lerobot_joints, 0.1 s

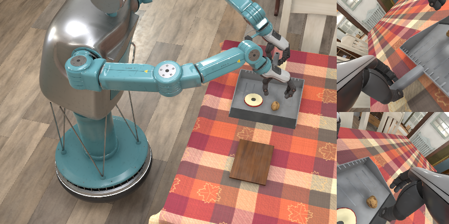R joints 111 0 -78 40 62 -65 32, 779 -33 99, 2 0 -100, 99 16 2, 54, tips 15 12 125, 22 81 125, 4 81 126. L joints 116 29 -99 72 69 -59 51, 750 186 56, 2 0 -100, -100 0 -2, 17, tips 15 -26 125, 21 -58 126, 4 -59 126. Torso joints 108. Camera 838 -1346 1368, -23 65 -73, 96 29 -5
{"right_j1.pos": 111.0, "right_j2.pos": 0.5, "right_j3.pos": -78.5, "right_j4.pos": 39.6, "right_j5.pos": 62.4, "right_j6.pos": -65.5, "right_j7.pos": 32.2, "right_grip.pos": 57, "right_thumb_x.pos": 15.2, "right_thumb_y.pos": 11.7, "right_thumb_z.pos": 124.6, "right_index_x.pos": 21.5, "right_index_y.pos": 80.8, "right_index_z.pos": 125.2, "right_middle_x.pos": 4.4, "right_middle_y.pos": 81.3, "right_middle_z.pos": 125.6, "left_j1.pos": 115.7, "left_j2.pos": 29.5, "left_j3.pos": -99.4, "left_j4.pos": 71.7, "left_j5.pos": 68.6, "left_j6.pos": -58.6, "left_j7.pos": 50.6, "left_grip.pos": 18, "left_thumb_x.pos": 14.9, "left_thumb_y.pos": -26.3, "left_thumb_z.pos": 124.6, "left_index_x.pos": 20.8, "left_index_y.pos": -58.0, "left_index_z.pos": 125.5, "left_middle_x.pos": 3.7, "left_middle_y.pos": -58.7, "left_middle_z.pos": 125.8, "t1.pos": 107.5}

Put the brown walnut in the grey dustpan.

{"right_j1.pos": 111.6, "right_j2.pos": 2.2, "right_j3.pos": -77.8, "right_j4.pos": 41.7, "right_j5.pos": 62.7, "right_j6.pos": -66.8, "right_j7.pos": 32.1, "right_grip.pos": 57, "right_thumb_x.pos": 15.2, "right_thumb_y.pos": 11.8, "right_thumb_z.pos": 124.6, "right_index_x.pos": 21.5, "right_index_y.pos": 81.0, "right_index_z.pos": 125.2, "right_middle_x.pos": 4.5, "right_middle_y.pos": 81.4, "right_middle_z.pos": 125.6, "left_j1.pos": 115.7, "left_j2.pos": 29.5, "left_j3.pos": -99.4, "left_j4.pos": 71.7, "left_j5.pos": 68.5, "left_j6.pos": -58.6, "left_j7.pos": 50.7, "left_grip.pos": 2, "left_thumb_x.pos": 16.2, "left_thumb_y.pos": -42.1, "left_thumb_z.pos": 120.7, "left_index_x.pos": 20.4, "left_index_y.pos": -48.8, "left_index_z.pos": 122.5, "left_middle_x.pos": 4.3, "left_middle_y.pos": -52.6, "left_middle_z.pos": 123.3, "t1.pos": 107.4}
